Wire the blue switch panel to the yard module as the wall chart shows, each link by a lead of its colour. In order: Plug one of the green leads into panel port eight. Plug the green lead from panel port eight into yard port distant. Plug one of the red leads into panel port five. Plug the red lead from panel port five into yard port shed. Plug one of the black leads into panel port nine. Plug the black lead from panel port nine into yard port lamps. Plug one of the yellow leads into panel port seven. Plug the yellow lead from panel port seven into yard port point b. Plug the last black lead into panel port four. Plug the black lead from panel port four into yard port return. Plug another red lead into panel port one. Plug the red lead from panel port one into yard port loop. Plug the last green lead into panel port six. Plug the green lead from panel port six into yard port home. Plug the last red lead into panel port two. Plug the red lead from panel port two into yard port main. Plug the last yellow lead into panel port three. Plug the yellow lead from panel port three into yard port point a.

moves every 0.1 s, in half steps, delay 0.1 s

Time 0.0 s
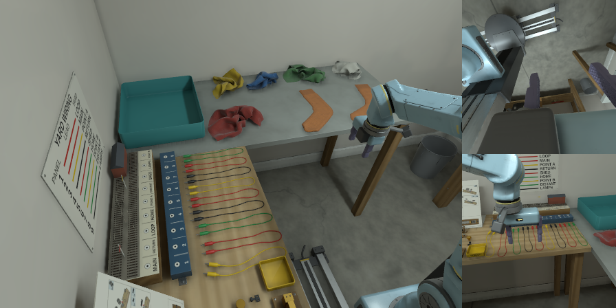C544 R599656408500600499481500598072e625585334

hold
R500506500
R500518500e500518500
R500530500e500534500
R500530500e500536500
R500520500e500522500
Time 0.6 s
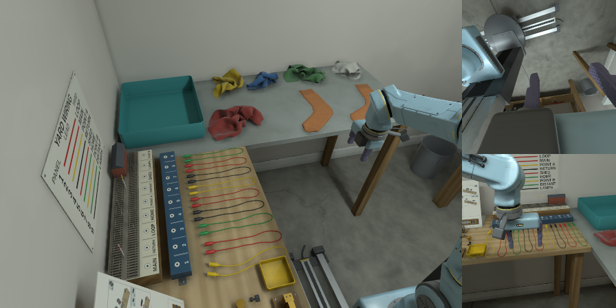C544 R599661408500600499481501598072e625588334

hold
hold
hold
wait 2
B500495500
B500487500
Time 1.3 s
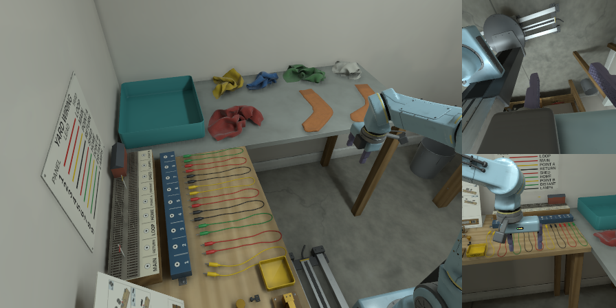C544 R599662408500600500481500598072e625591335

B501478500
B502469500
B502460501
B501453501
B501448501
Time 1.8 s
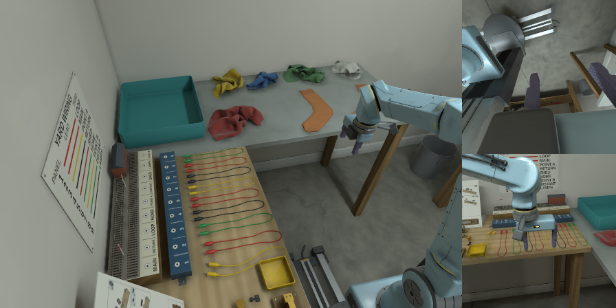C544 R596662421500600500481500598072e622591347

B502442500
B503437500
B503434501
B502433501
B502433501
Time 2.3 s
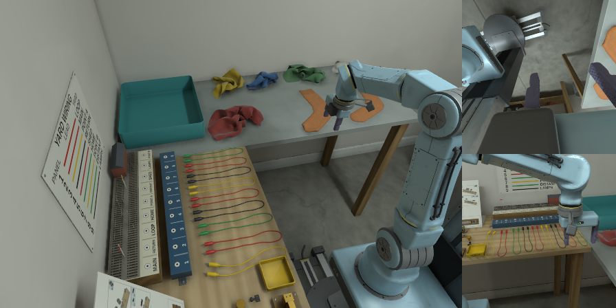C544 R587662456500600500480500598072e612591385

B502434501
B502436501
B502438501
B502444500
B502450500
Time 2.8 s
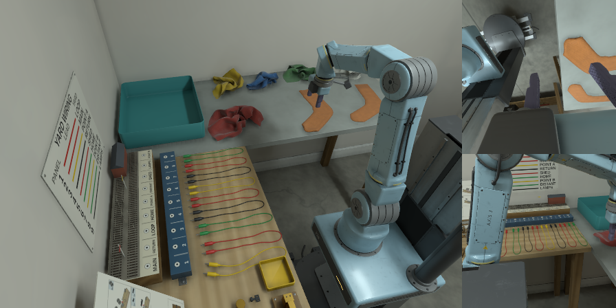C544 R579663490500600499480501598072e604591418

B501457500
B501464501
B501472501
B500482500
B500491500
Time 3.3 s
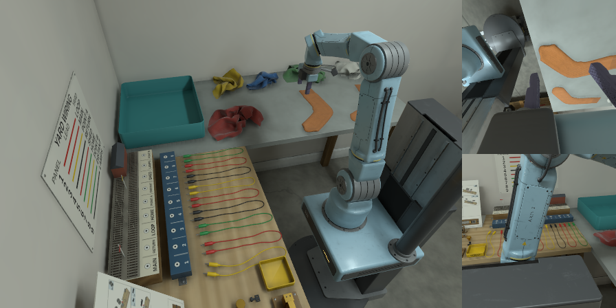C544 R574663509500600499480501598072e600591436

hold
hold
hold
hold
hold
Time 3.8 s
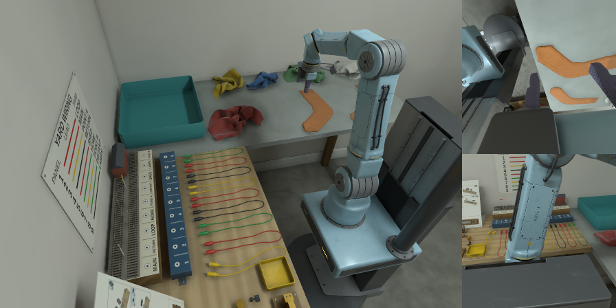C544 R574662510500600499480500598072e600591436

hold
R496502500500502500500
R489502500499506503500
R482504498498508505500
R477506496497512508500
R470510494497516508500
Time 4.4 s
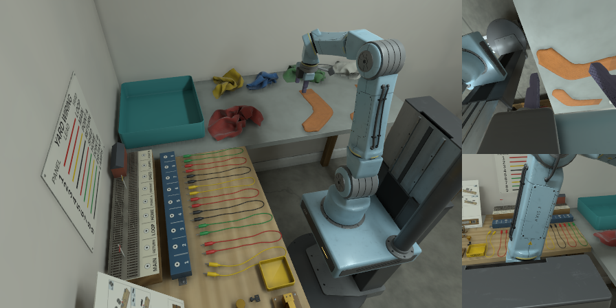C544 R571663510497600498484501599072e600591437

R463510493495518510500
R457510493493522511500
R452512491492526512500
R444514489490528514500e481504507
R439514487489532515500
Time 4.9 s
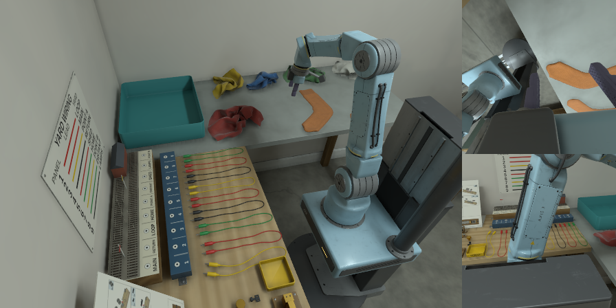C544 R560666508487599494505507600072e598592439

R435512486486534514500
R432512485484538515500
R428512480482540515500e476504509
R426514479480542514500e471506507
R421512477477544513500e471508509
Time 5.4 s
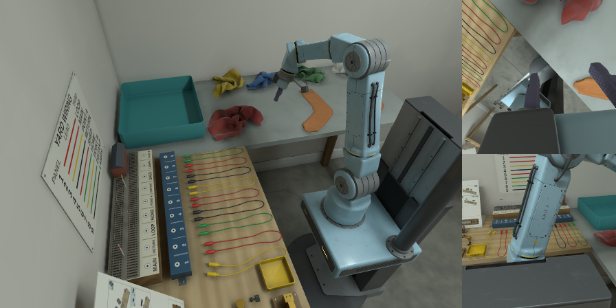C544 R539670503469594486540526588072e591594442

R420512475475546512500e471508509
R419512473472548511500e469508508
R418510471469548509500e468508506
R418510469467550508500e465508503
R420510468465548509500e466508500
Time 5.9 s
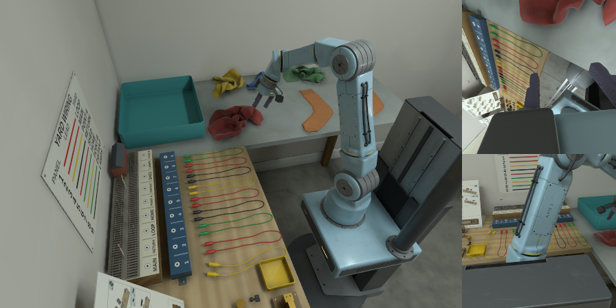C544 R517673495453586479569551552072e582596444

R421510466464550507500e465510498
R423510467463550503500e464510495
R425508466460550502500e461510493
R425508466458548503500e460510491
R431508464460546502500e464510490
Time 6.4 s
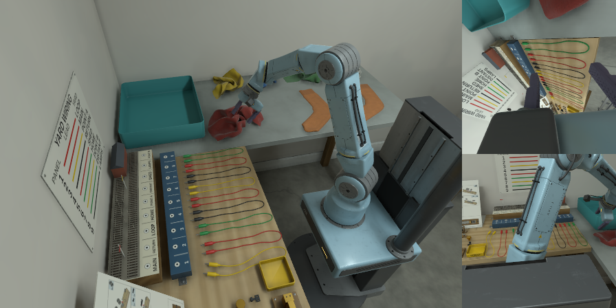C544 R498675487440576475579562500072e574598443

R435508465461544500500e465510487
R438508466460544500500e465510486
R440508467461544500500e466510483
R442510466461542498500e467510480
R449508468463538497500e470510482
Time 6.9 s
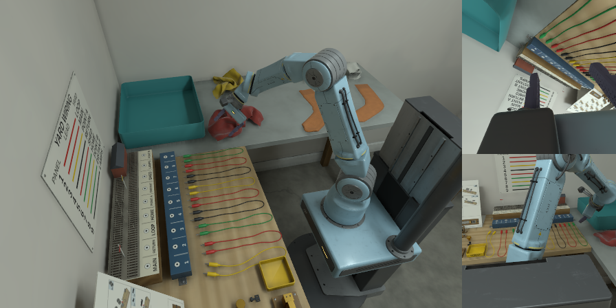C544 R479678476430567476566549443072e562601438

R452508469463536499500e471510481
R456508469465534498500e473508480
R462506472467532498500e477508479
R465506475471528498500e480508480
R469506475474526499500e480508482
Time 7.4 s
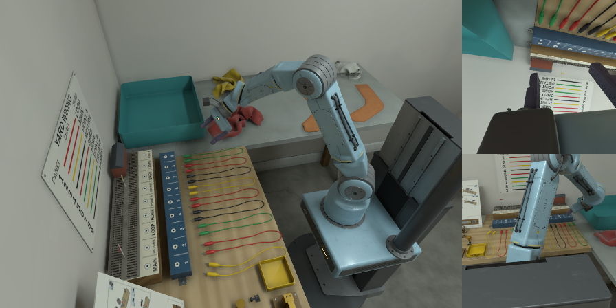C544 R469680469424562478546526415072e556603434

R473506478476524498500e483506483
R478504481478520500500e485506484
R481504484481516501500e488506485
R484504485485514499500
R488504490489512498500
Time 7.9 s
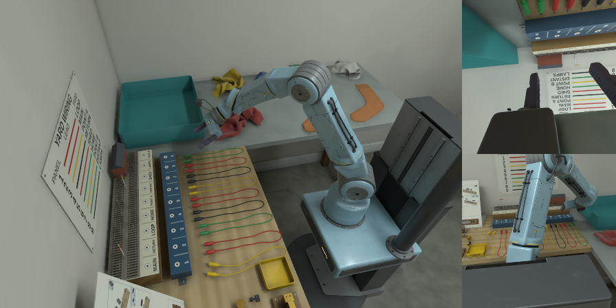C544 R462681463421558480527505404072e551605428

R491502493491508499500
R494502496494506500500
hold
hold
hold
R503540501500498500460
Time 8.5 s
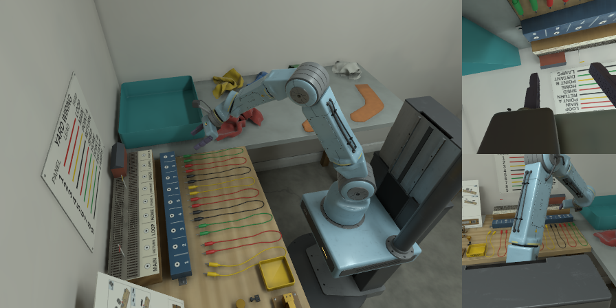C544 R460682462420557482523500403072e551606428

R505580502500498500460
R504598505500500500460
R504588505500500500460
R503554503500500500467
R503520501
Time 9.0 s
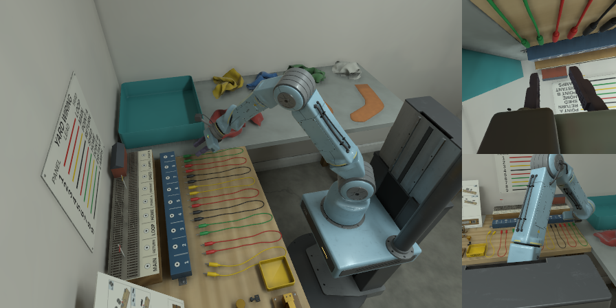C544 R461701463420557481523500403030e541614432

hold
hold
R483514496
R469528491497500499500
R459542488
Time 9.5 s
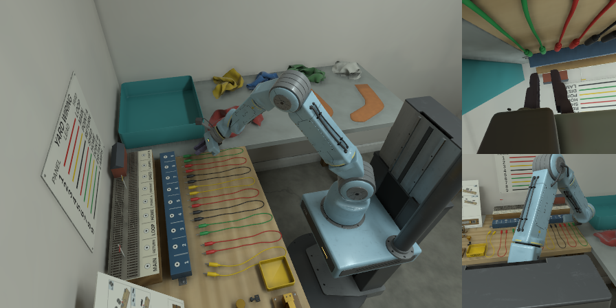C544 R459704463420557481523500403018e538617432

R460544491
R470536494
R483522496
R492508497
R497504499498500501482
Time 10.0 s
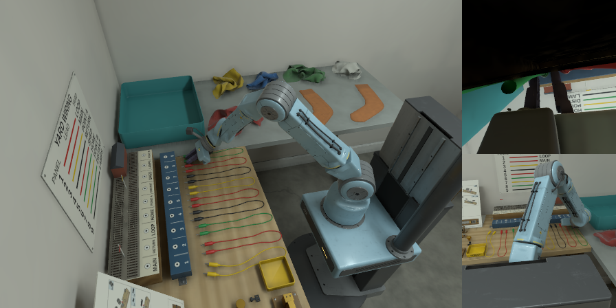C544 R451713461420557480523499403018e531623433

hold
hold
hold
hold
hold
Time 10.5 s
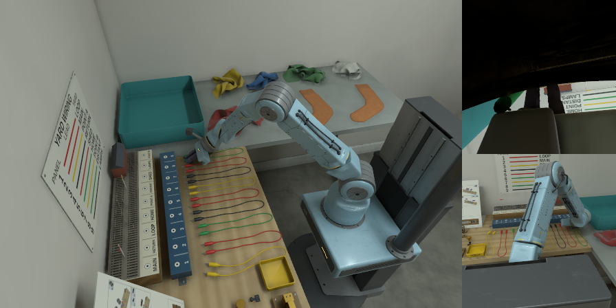C544 R451713461420557480523498403010e531624433

R499498498
R502488495501500497500
R502476489502500493500
R503470484506500481500
R501470485511500466500e509478452
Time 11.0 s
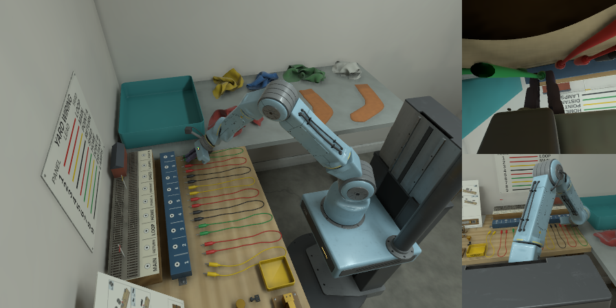C544 R451709458425563481523498403010e533620429

R498474488518494463500e500490442
R496478489527486464500
R495480491536474465500
R494480489541462467500
R491484488544452468500
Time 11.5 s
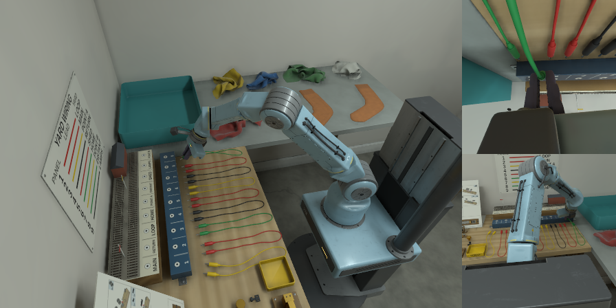C544 R451703455452587491543514411010e532620415

R491486486540444470500
R488488485536434471500
R488488485533428475500
R485488484532424484500
R483488483529420491500
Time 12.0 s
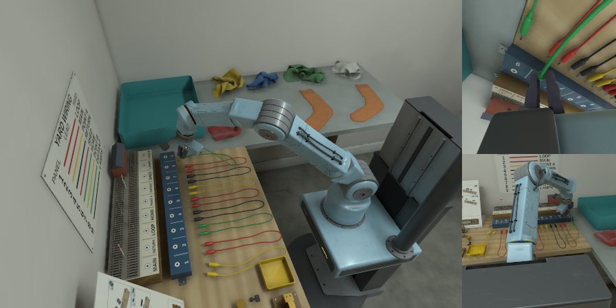C544 R447699451475597502589523462010e527625412

R482492486528420494500
R481492484528418496500
R480494482532422501500
R482494486535426508500
R484496487540428510500
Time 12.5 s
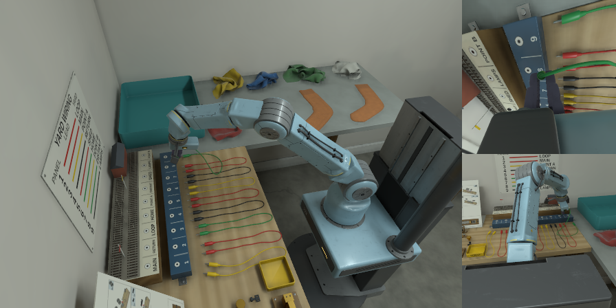C544 R442697447471595511589523539010e529623412

R484496487545434511500
R479496484551438511500
R477498485550446509500
R475504484536464505500
R476510488518486502500
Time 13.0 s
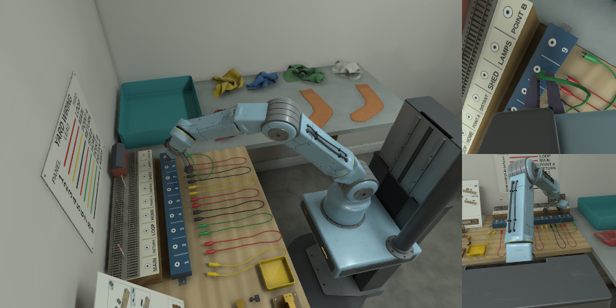C544 R437697443453584529554502584010e531621405

R483510494
R492502497501500502500
hold
hold
hold
R503504501
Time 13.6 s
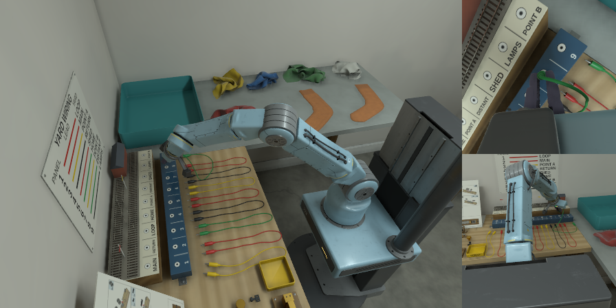C544 R434698442452582530553500585010e529623404

R502508499499500503500
R500510500
R500510500
R500512500
R499510498
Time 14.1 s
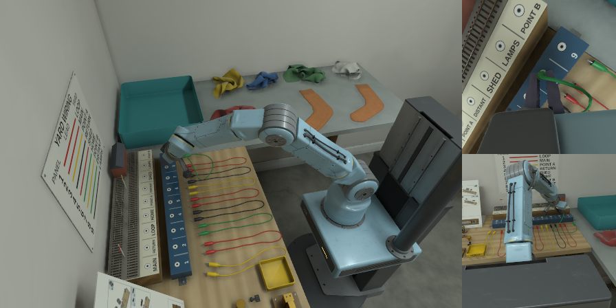C544 R435700442451582530553501585010e529624404

R500510500
R500512500
R500512500
R500514500
R500516500
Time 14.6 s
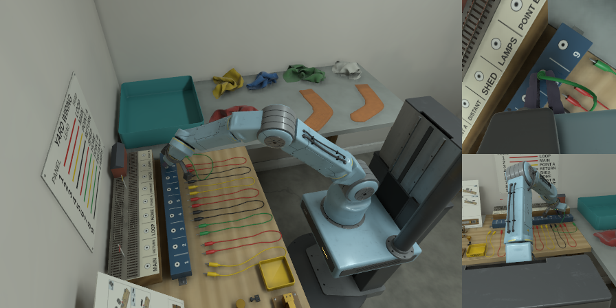C544 R435703442451582530553501585010e528624404

R500516500
R500518500
R500522500
R500526500
R500528500499500496500
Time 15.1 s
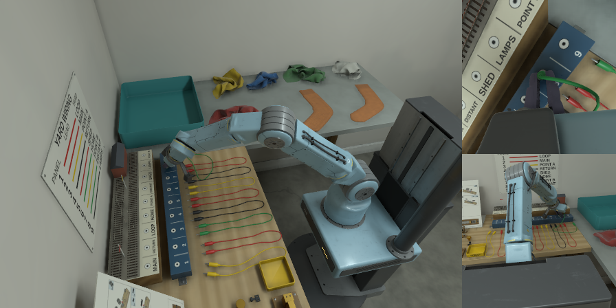C544 R435704442450581530553501585010e528625403

R498526501
R500528500
R500532500
R500536500
R500538500
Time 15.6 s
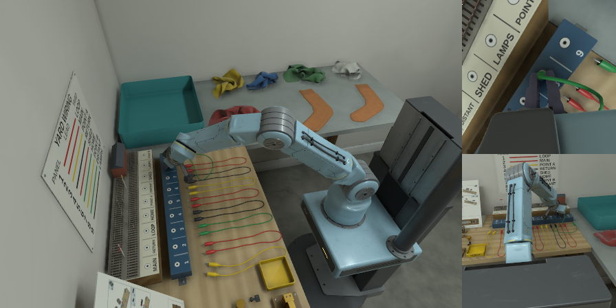C544 R435705442449581531553501585010e527625403

R498502501499500496500
hold
hold
hold
hold
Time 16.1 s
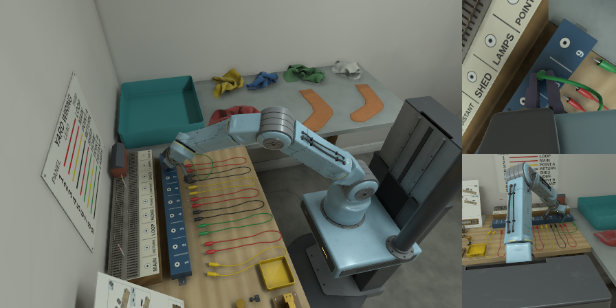C544 R435705442450581530553501585010e528625403

hold
R500502500499500498510
R500502500499500496507
hold
R500502500
R503496497
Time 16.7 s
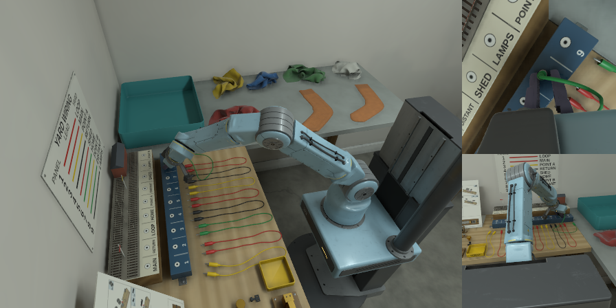C544 R435706442452582530553500585018e527626404

R508488493
R515468488
R522444490
R527424498
R529408508
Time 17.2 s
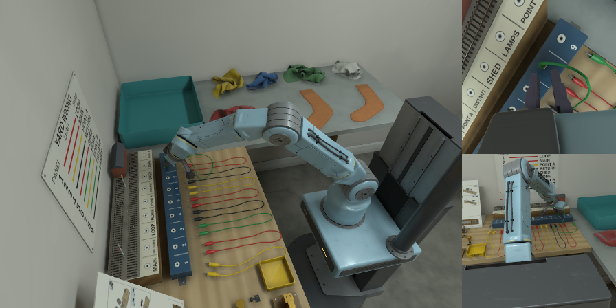C544 R439694440452582530553500585018e534618402

R528412524489508498500
R529430536473524495500
R526456541459540492500
R525476538451552489500
R522490536450562487500
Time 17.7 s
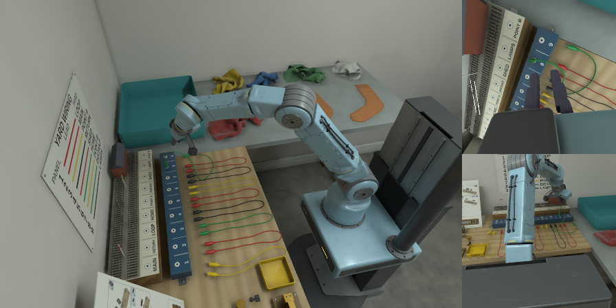C544 R446678447461590520570516570018e540612409

R520496537454566485500
R523498538459572488500
R524502542466576494500
R526502541470580499500
R527502543470582501500
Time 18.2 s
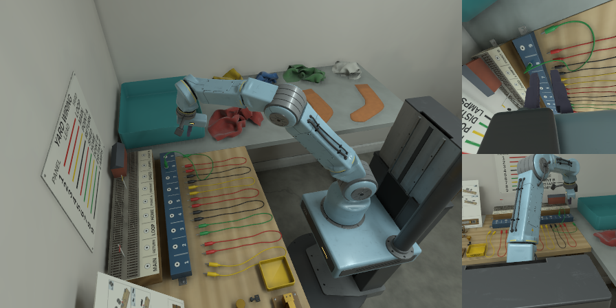C544 R452677458476597503597524502018e535617417

R528504545470582505500
R527506543468578512500
R525512538465574520500
R521520533462568525500
R516528524459558526500
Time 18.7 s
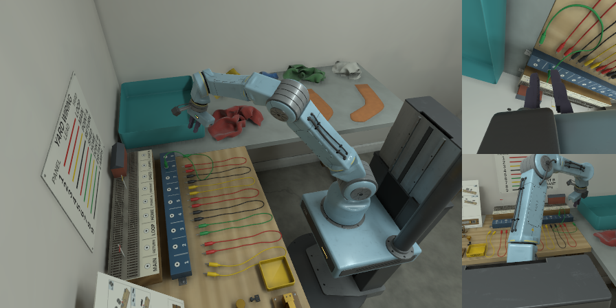C544 R460680470463592492564519426018e538614422

R512532519455550528500
R507538512456540530500
R502542506459526533500
R500548500467514536500e500508545
R497556499476506539500e492518546
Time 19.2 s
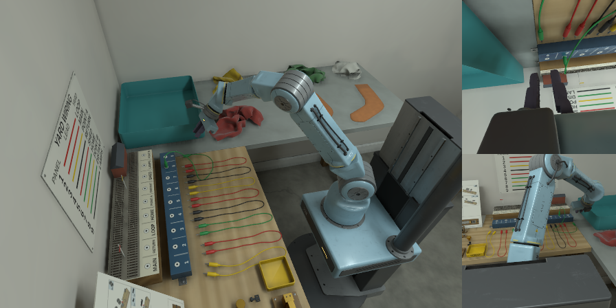C544 R461689472437574477534500406018e541613430

R495556498487502533500
R496546501496500517500
R497528499500500506500
R499512498
hold
